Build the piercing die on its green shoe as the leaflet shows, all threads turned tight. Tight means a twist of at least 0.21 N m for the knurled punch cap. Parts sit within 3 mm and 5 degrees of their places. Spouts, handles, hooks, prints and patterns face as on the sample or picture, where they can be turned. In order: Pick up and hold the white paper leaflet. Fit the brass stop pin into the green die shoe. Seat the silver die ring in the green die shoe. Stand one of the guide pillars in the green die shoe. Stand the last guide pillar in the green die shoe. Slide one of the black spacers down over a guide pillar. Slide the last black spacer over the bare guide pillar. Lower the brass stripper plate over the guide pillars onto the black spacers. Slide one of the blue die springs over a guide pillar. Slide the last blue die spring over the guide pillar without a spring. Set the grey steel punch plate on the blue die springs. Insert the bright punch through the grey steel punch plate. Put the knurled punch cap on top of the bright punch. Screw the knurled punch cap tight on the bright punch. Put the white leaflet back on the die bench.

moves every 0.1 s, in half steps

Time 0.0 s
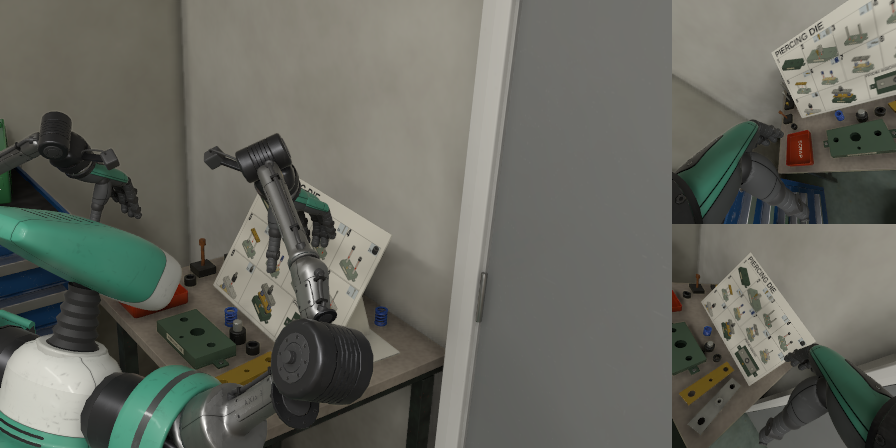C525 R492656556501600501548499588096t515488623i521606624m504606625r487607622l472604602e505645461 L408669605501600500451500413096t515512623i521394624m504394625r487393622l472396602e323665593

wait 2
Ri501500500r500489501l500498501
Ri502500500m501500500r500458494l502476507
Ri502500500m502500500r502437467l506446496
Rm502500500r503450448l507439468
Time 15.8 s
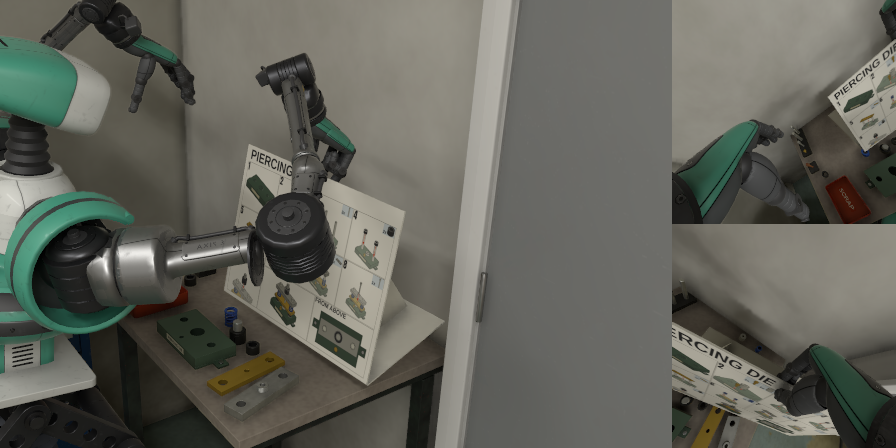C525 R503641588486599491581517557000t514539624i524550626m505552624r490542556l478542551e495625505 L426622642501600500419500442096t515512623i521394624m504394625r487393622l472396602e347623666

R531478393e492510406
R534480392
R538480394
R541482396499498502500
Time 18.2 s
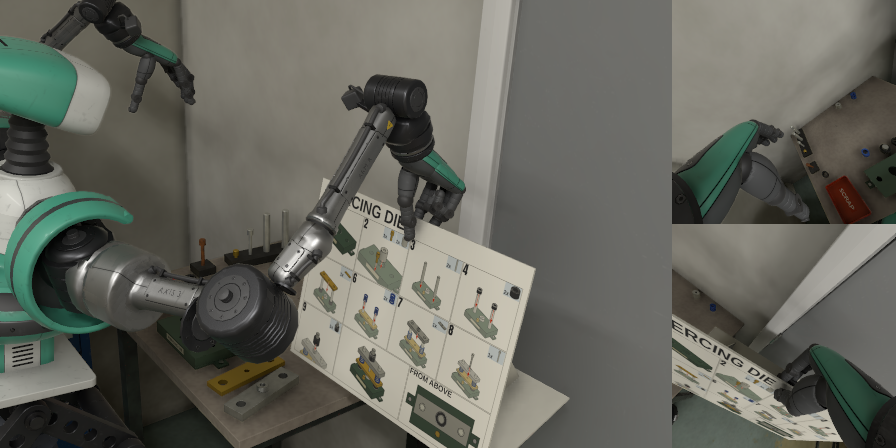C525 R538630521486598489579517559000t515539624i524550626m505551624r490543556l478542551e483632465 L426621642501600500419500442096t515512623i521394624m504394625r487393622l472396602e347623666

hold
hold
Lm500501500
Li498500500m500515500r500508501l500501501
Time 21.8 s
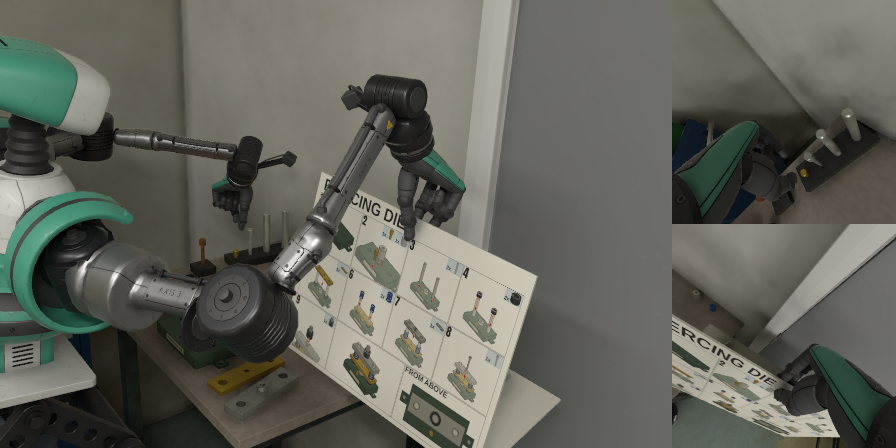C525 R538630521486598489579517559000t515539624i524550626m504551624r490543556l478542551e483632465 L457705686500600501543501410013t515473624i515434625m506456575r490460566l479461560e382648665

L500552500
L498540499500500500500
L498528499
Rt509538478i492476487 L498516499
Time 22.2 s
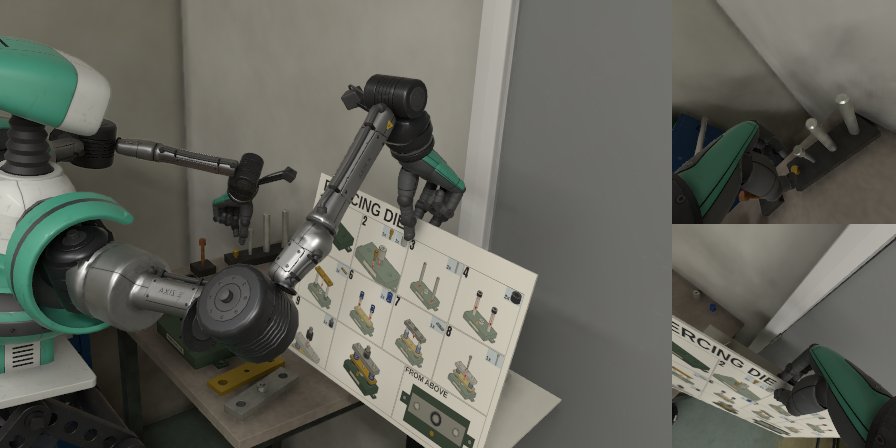C525 R538630521486598490579517559000t515539624i524550626m504551624r490543556l478542551e483632465 L457713686500600501543501410013t515473624i515434625m506456575r490460566l479461560e383652665

hold
hold
hold
hold
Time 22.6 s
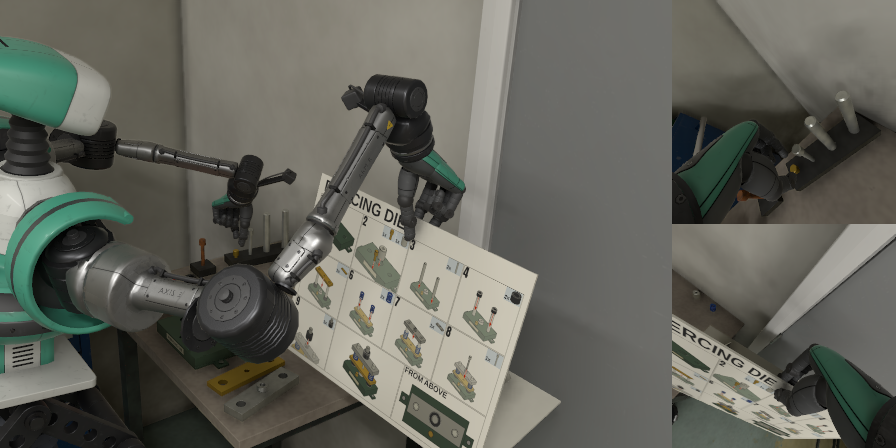C525 R538630521486598490579517559000t515539624i524550626m504551624r490543556l478542551e483632465 L457713686500600501543500410013t515473624i515434625m506456575r490460566l479461560e383652665

hold
hold
hold
hold
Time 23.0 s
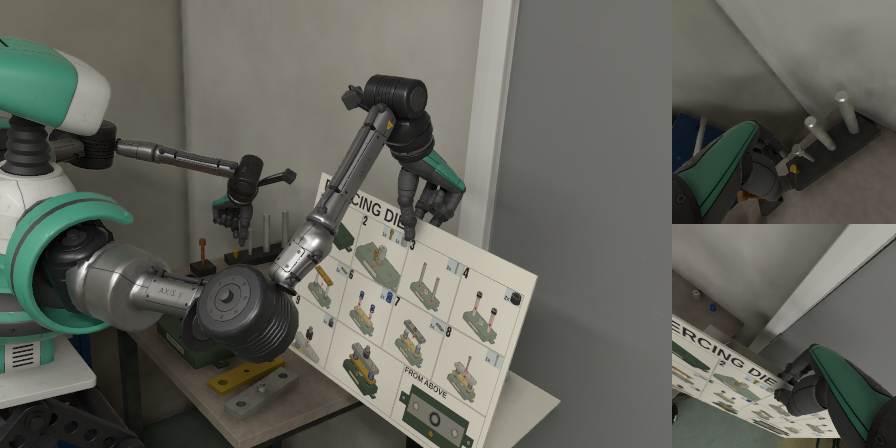C525 R538630521486598490579517559000t515539624i524550626m504551624r490543556l478542551e483632465 L457713686500600501543500410013t515473624i515434625m506456575r490460566l479461560e383652665

L497498501
hold
hold
hold
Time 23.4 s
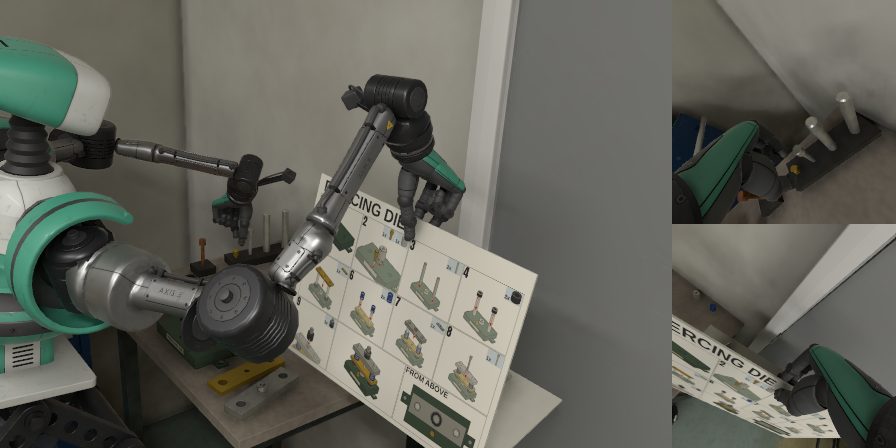C525 R538630521486598490579517559000t515539624i524550626m504551624r490543556l478542551e483632465 L457713686500600501543500410013t515473624i515434625m506456575r490460566l479461560e382652665

L494516499
L488534497498498499500t500497500i500502500
L490536498t500495500i500504500
L496526500500500500500i500504500
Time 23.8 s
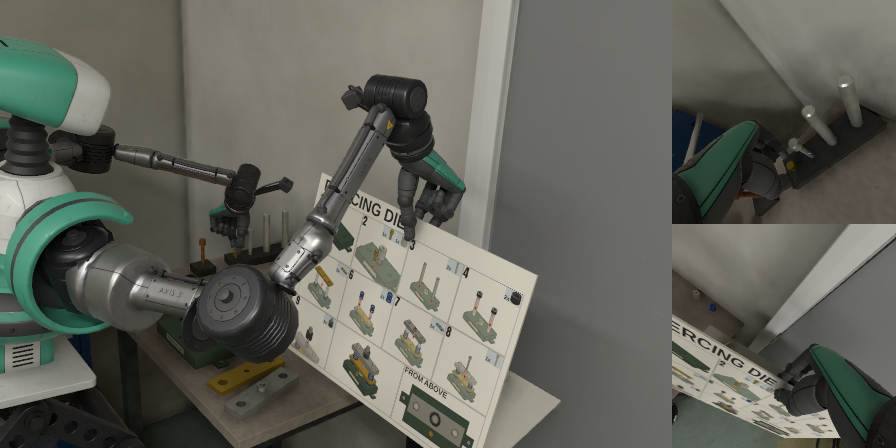C525 R538630521486598490579517559000t515539624i524550626m504551624r490543556l478542551e483632465 L455719686500600500544500410009t515470624i515436625m506456575r490460566l479461560e382654665

L499512502t500496500i500504500
L500504500t500496500i500504500
Lt500496500i500505500
Lt500496500i501505500
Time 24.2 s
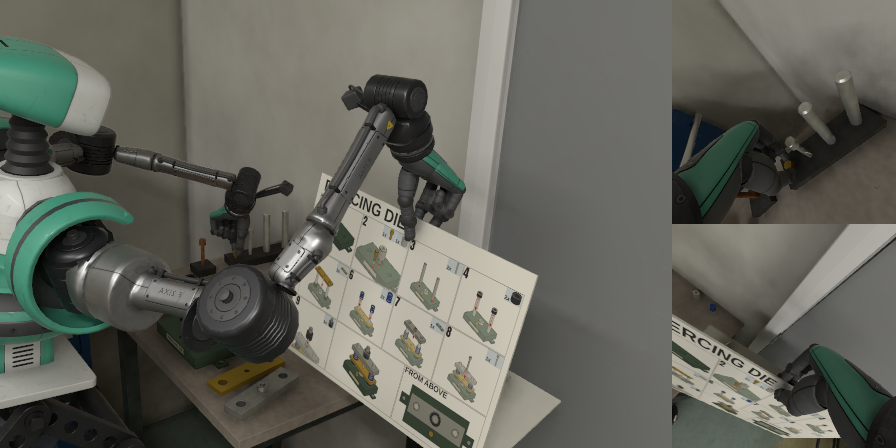C525 R538630521486598490579517559000t515539624i524550626m504551624r490543556l478542551e483632465 L455720686500600500543500410003t515466625i515440626m506456575r490460566l479461560e382655664

Lt500498499i500503499
Lt501492497i501508497m500500497r500500498l500500498
Rt509538478i492475486 Lt501487495i502513495r500500497l501500497
Lt501486495m500500497r500500497
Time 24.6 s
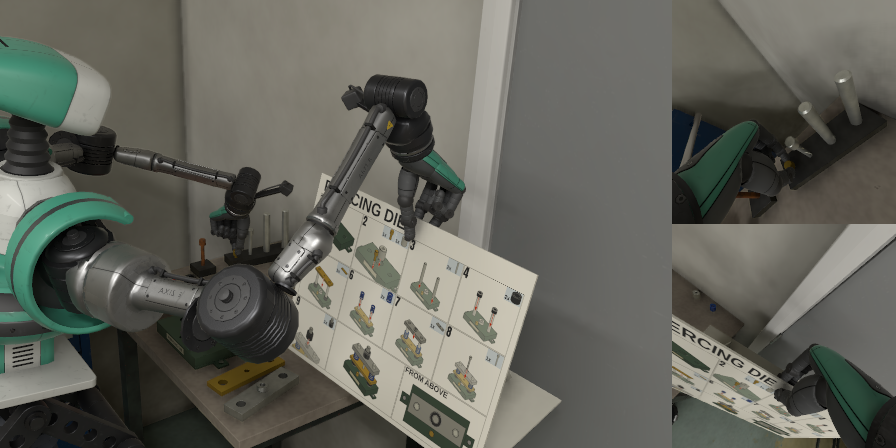C525 R538630521486598490579517559000t515539624i524549625m504551624r490543556l478542551e483632465 L455720686500600500543500410002t515465624i516442625m506456572r490460564l479461558e382655664

Li502513495m500500497r500500497l501499497
Lm500500497r500500497
Lm500500497r500500497l500500498
Lm500500497r500500497l500500498
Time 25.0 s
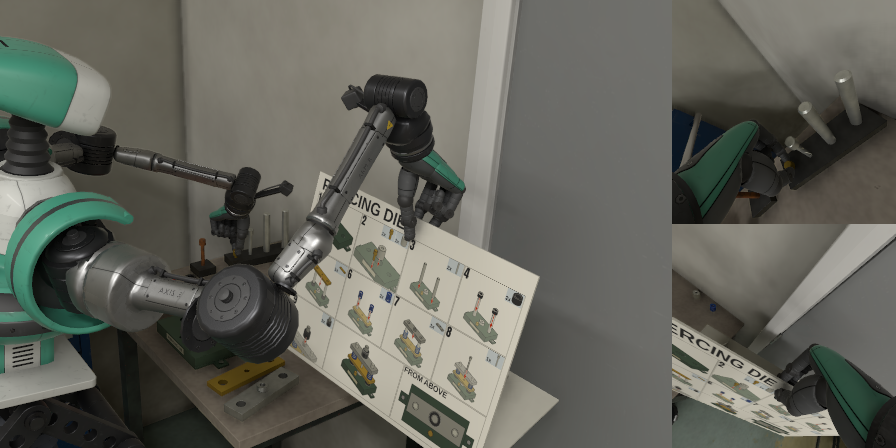C525 R538630521486598490579517559000t514539624i524549625m504551624r490543556l478542551e483632465 L455720686500600500543500410002t515465624i516442625m506456569r490460560l479460555e382655664

L498494499
L498476499500502500500t502486496m500500497r500499497l500499498
L498456495500506500500e493476506
L492448470500516500500m500500497l500499498
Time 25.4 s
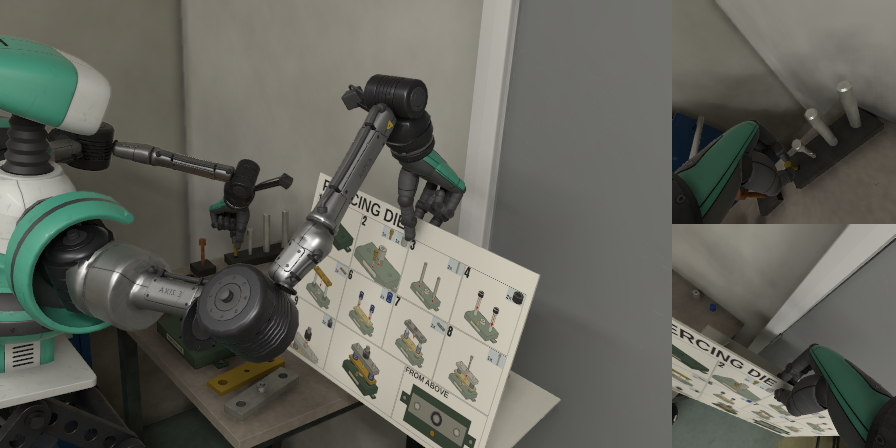C525 R538630521486598490579517559000t514539624i524549625m504551624r490543556l478542551e483632465 L455714684500600500540500409002t515465624i516442625m506456565r490459557l479459552e381653665

L485452441500528500500
L481470417500532500500m500499498r499499499l500499499
L481486403500530500500
L480494399500530500500
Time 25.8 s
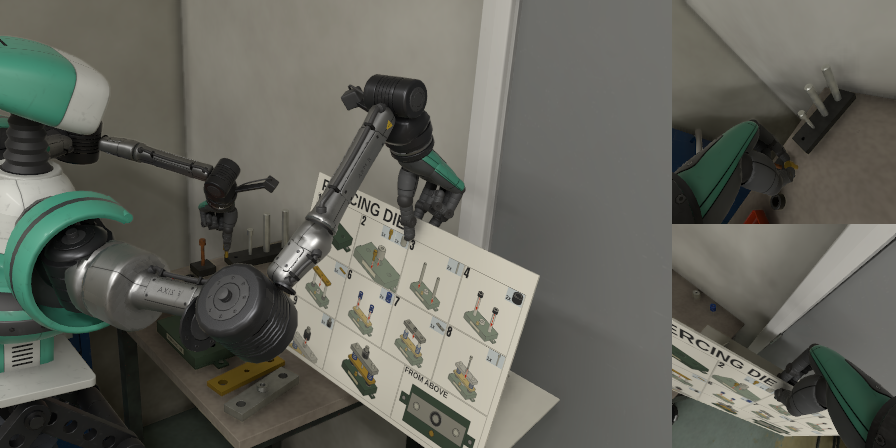C525 R538630521486598490579517559000t514539624i524549625m504551624r490543556l478542551e483631465 L451709666501600501519500402002t515465624i516442625m507455563r490458556l478458551e375650667

L479496398499530502500m500500499r500498499e495498502
L479496396499530502500e504496500
L479496396500530500500e512500499
L479494396498530499500e520492496
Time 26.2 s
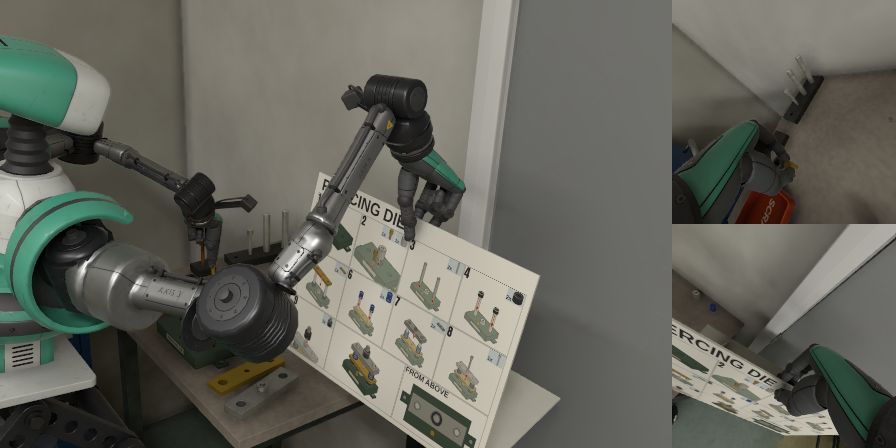C525 R538630521486598489579517559000t514539624i524549625m504551624r490543556l478542551e483632465 L447708644501600501496501400002t515465624i516442625m507455563r490457556l478458551e375650667

L481494397497532501500e531472494
L481492397499532502500e546452490
L479496398500530500500e556444484
L480496399498530499500e562440476
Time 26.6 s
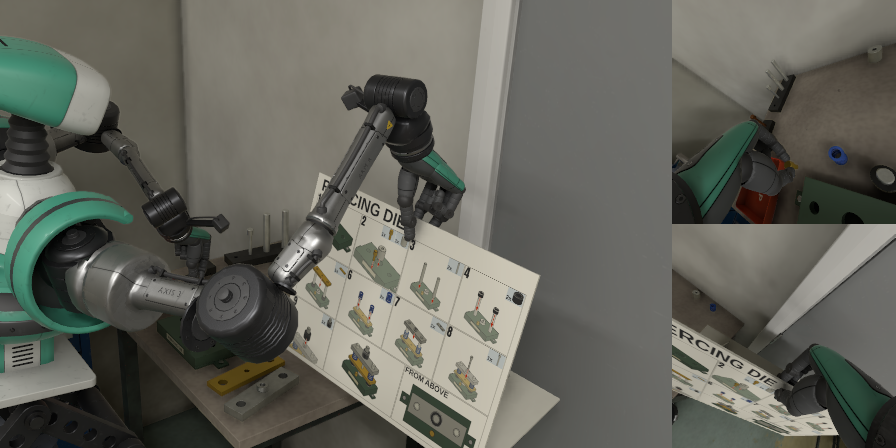C525 R538630521486598489579517559000t514539624i524549625m504551624r490543556l478542551e483632465 L442707621501600501473501404002t515465624i516442625m507455563r490457556l478458551e384642665

Ri491474485m500486492 L480494399497530501500e569448465
L480494400499528502500e570464462
L483498408500528500500e569472455
Rm498488493 L487512428500528500500e554486463
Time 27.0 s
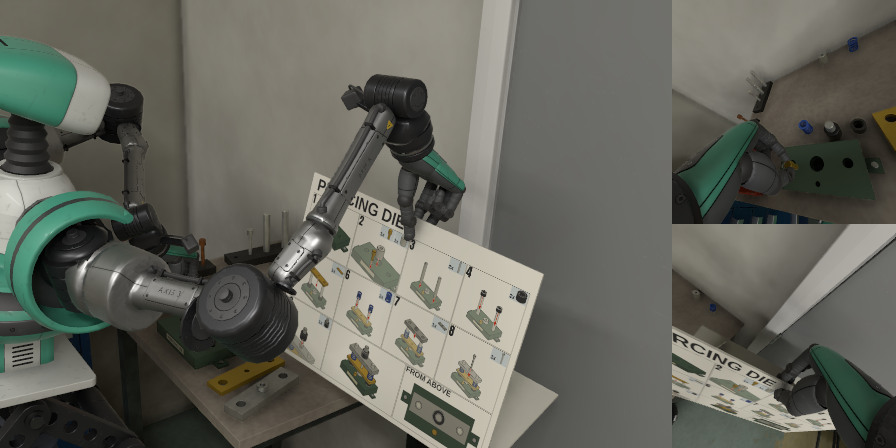C525 R538630521486598489579517559000t515539624i524549625m508552624r490543556l478542551e483631465 L439707601501600501453501412002t515465624i516442625m507455563r490457556l478458551e400633656

L488528450499524502500
L494530475497516501500
Rm503485491 L499524493498508499500
L500514500
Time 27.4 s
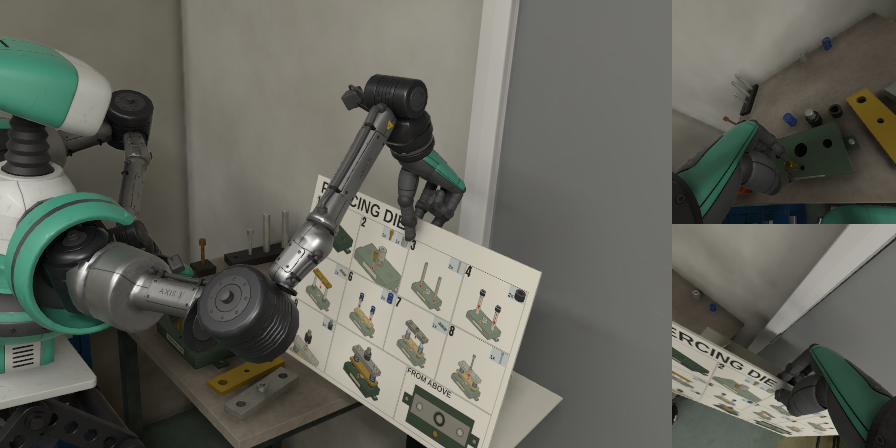C525 R538630521486598490579517559000t514539624i524549625m502551624r490543556l478542551e483632465 L438712596501600500444500417002t515465624i516442625m507455563r490457556l478458551e405635653

L498504499
hold
hold
Rm500486492
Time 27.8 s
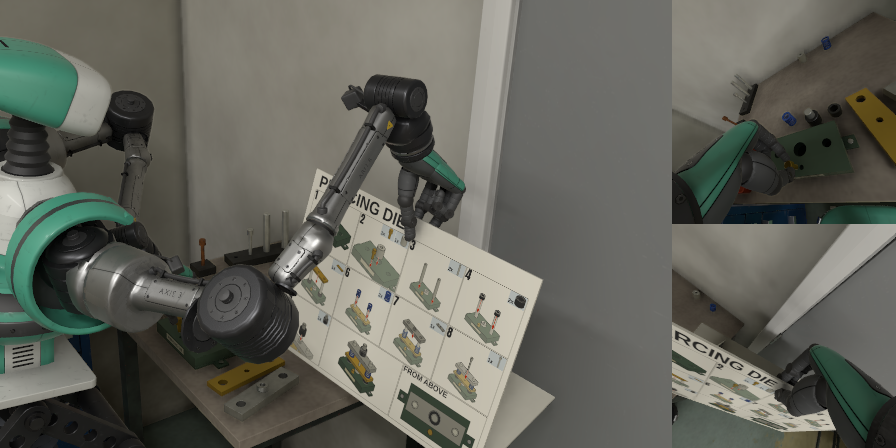C525 R538630521486598490579517559000t514539624i524549625m505552624r490543556l478542551e483632465 L437713596501600500444500417002t515465624i516442625m507455563r490457556l478458551e405635653

hold
hold
Rm497488493
hold
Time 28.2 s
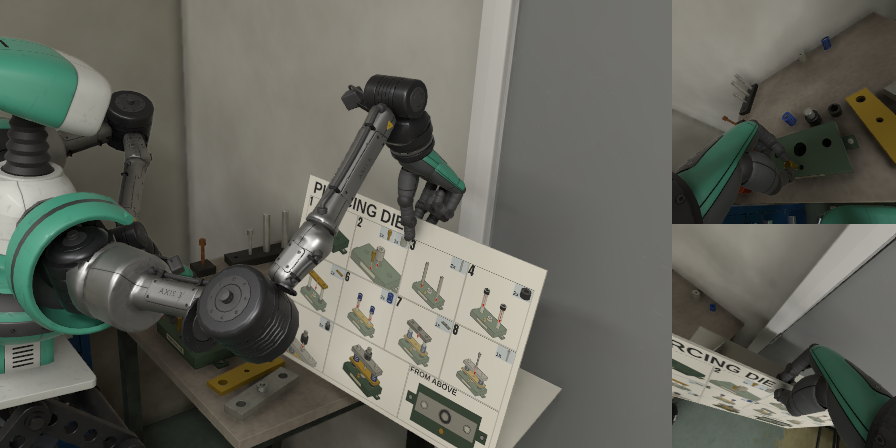C525 R538630521486598489579517559000t515539624i524549625m509552624r490543556l478542551e483632465 L437713596501600500444500417002t515465624i516442625m507455563r490457556l478458551e405635653

hold
L502500501497502503500
L504502502493502506500
L505504503491500505500
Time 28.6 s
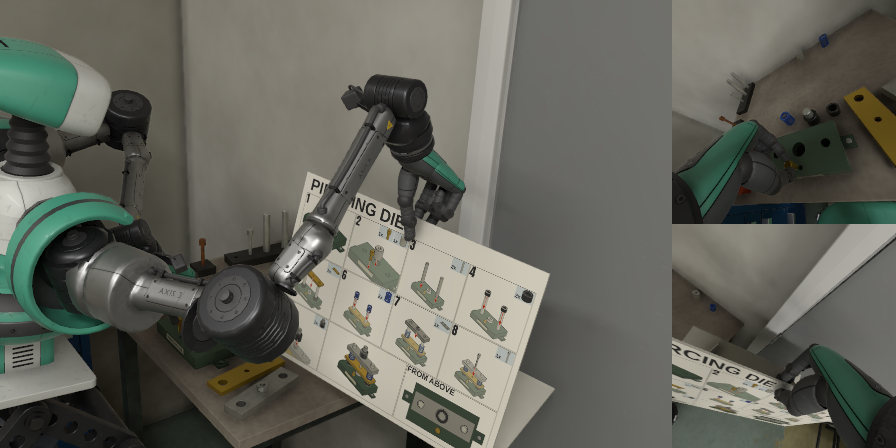C525 R538630521486598490579517559000t514539624i524549625m509552624r490543556l478542551e483632465 L438713596498600496444496417002t515465624i516442625m507455563r490457556l478458551e404635654

Rt510538478m496486492 L504506502491500505500
L502504501493500506500
L502502501494500504500
hold
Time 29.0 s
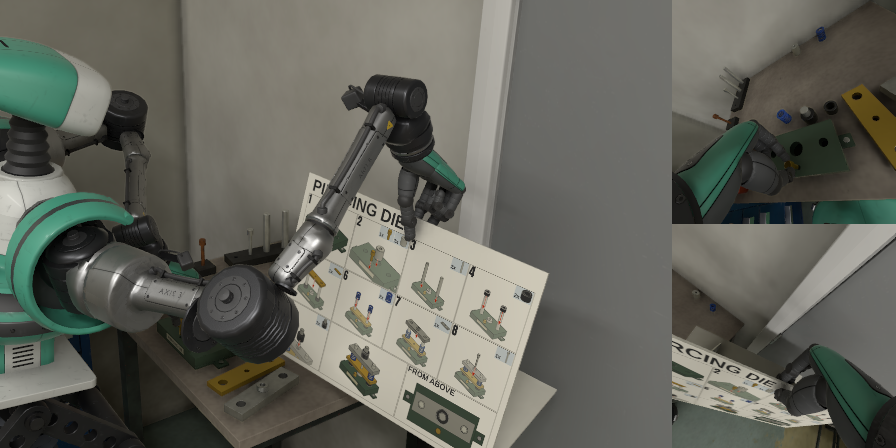C525 R538630521486598489579517559000t515539624i524549625m508552625r490543556l478542551e483632465 L439714596495600492444490418002t515465624i516442625m507455563r490457556l478458551e401636656

hold
hold
hold
hold
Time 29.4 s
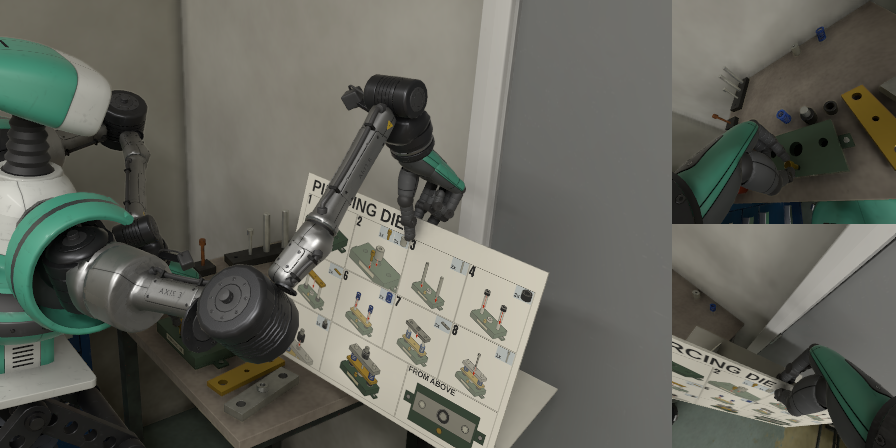C525 R538630521486598489579517559000t515539624i524549625m508552625r490543556l478542551e483632465 L439714596495600491444490418002t515465624i516442625m507455563r490457556l478458551e401636656

L499504497501500503500
L499508497503500503500
L499510497504500502500
L498510499
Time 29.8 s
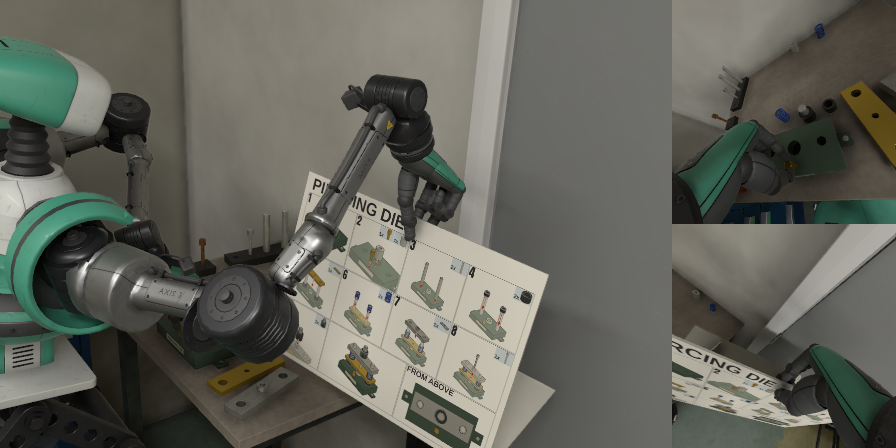C525 R538630521486598489579517559000t515539624i524549625m508552625r490543556l478542551e483632465 L439716595494600493444491418002t515465624i516442625m507455563r490457556l478458551e403637655

Rt511538478m497485492 L498510499
L497512501
L497510501
hold
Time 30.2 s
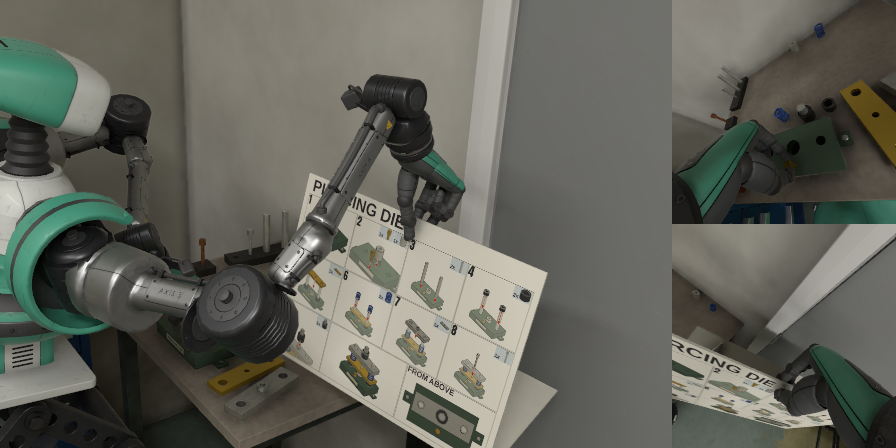C525 R538630521486598489579517559000t515539624i524549625m508552625r490543556l478542551e483632465 L439717595494600493444491418002t515465624i516442625m507455563r490457556l478458551e403638654

hold
L498512499t503477491i503520492m500500501r500500501
L496518498t505468485i506528486e506502496
L496520500i506529485
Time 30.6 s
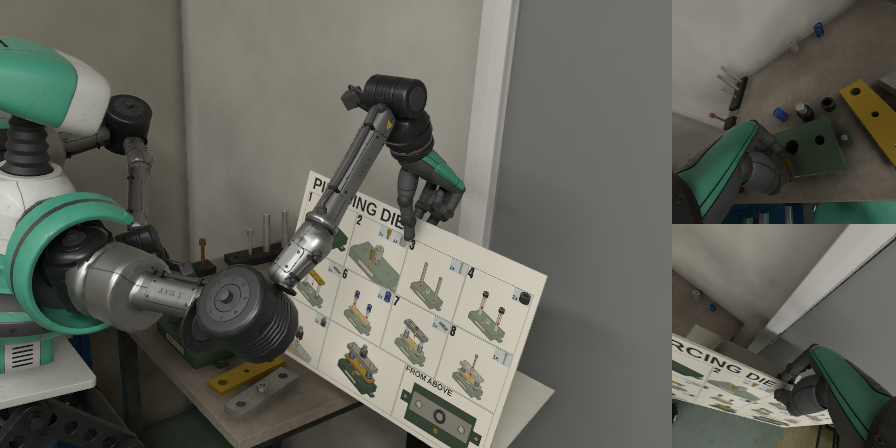C525 R538630521486599490579517559000t515539624i524549625m508552625r490543556l478542551e483632465 L439718595494600494444492418001t515464624i516442625m507455563r490457557l478458551e403638654

L496520500r500500499
Lm500500499
Rt512539477i492476486m497485491 L496514500
hold
